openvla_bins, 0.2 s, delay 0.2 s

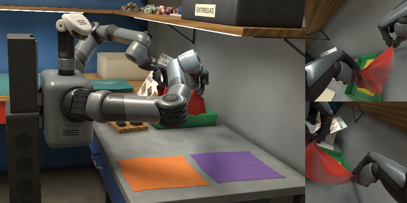R 199 -45 1675, 16 86 49, 39 -51 77, 0, tips 14 36 124, 24 49 125, 6 48 124, -14 43 56. L 46 -68 1741, 22 91 35, -60 41 -69, 0, tips 16 -48 120, 25 -62 125, 6 -62 122, -14 -43 57. Base. Camera 549, 5 -97 -24

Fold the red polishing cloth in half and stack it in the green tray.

131 126 144 127 128 121 0 128 128 128 128 128 128 128 128 128 128 128 128 129 127 136 126 118 122 0 128 128 128 128 128 128 128 128 128 128 128 128 128 128 128
